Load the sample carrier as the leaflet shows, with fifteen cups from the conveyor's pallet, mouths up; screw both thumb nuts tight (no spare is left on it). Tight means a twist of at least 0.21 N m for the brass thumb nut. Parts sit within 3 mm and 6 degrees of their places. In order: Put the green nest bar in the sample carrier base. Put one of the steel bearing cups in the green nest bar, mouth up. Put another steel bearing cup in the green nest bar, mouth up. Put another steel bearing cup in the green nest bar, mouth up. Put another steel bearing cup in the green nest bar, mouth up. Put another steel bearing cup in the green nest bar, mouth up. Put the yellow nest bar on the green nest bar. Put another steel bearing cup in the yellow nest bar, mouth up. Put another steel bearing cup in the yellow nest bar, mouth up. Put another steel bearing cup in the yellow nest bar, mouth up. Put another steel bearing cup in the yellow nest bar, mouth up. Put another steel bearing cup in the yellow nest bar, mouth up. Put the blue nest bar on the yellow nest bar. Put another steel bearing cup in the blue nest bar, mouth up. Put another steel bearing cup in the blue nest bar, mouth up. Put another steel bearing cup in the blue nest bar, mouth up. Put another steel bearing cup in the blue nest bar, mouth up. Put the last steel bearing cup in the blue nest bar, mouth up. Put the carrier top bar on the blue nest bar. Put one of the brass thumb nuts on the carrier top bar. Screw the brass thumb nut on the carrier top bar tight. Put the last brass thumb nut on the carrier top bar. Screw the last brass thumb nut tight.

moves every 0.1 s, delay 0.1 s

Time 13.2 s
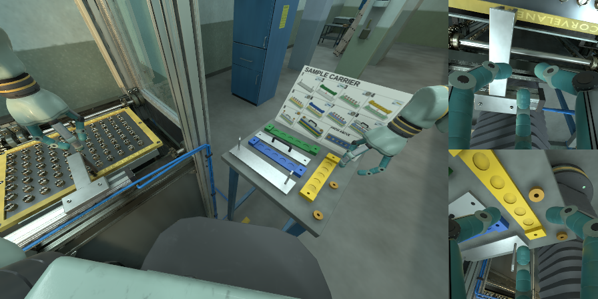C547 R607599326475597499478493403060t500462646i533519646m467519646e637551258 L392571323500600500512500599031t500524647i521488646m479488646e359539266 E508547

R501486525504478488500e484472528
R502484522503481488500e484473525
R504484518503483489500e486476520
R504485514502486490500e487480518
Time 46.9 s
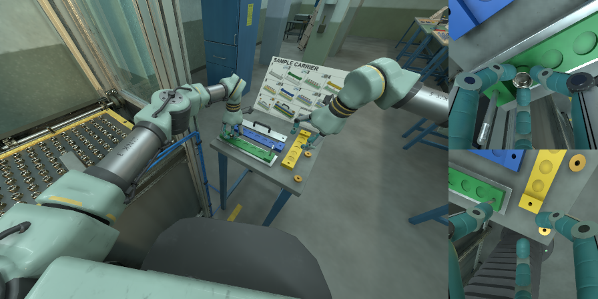C547 R571589343485596522567527430049t500453647i521512647m479512647e625540277 L508619382500600500580500441020t500517646i516491647m484491646e464549327 E508547

hold
hold
Li494503497
Lt500498499i497502499m503502499
Lt500501500i501500500m499500500
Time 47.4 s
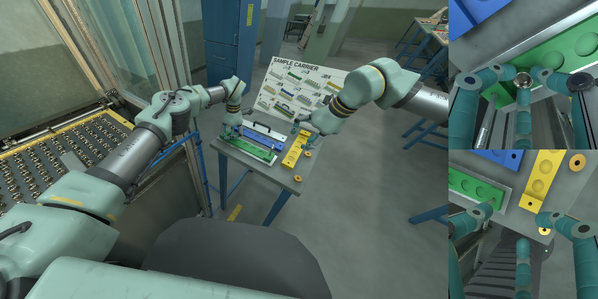C547 R571589343485596522567527430049t500453647i521512647m479512647e625540277 L508620383500600500580500441020t500517646i516492646m483491646e465550327 E508547

Lt500502500i502499500m498499500
Lt500503500i503498500m497498500
Lt500503500i504498500m496498500
Lt500503500
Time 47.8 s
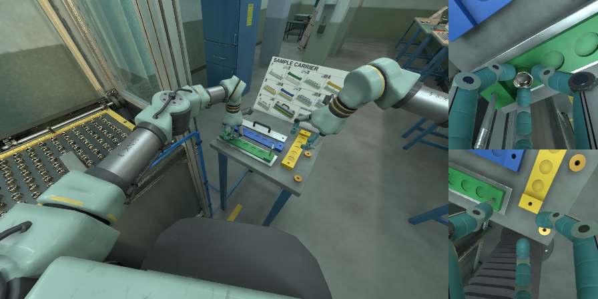C547 R571589343485596522567527430049t500453647i521512647m479512647e625540277 L508620383500600500580500441023t500520646i517491646m482491646e465550327 E508547

Lt500503500i503498501m497498501
Li503498501m497498501
L498494498t500502500
L498485498500498500500t500501500i503498501m497498501
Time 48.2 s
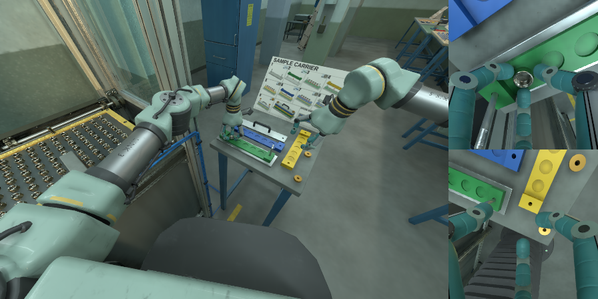C547 R571589343485596522567527430049t500453647i521512647m479512647e625540277 L508620382500600500580500441028t500523646i519490646m480490646e465550327 E508547

L498467497500496500500t500499500
L499447496500494500500t500500501i500499500m501500500
L507437486501489500500i499500500
L519439470500483500500
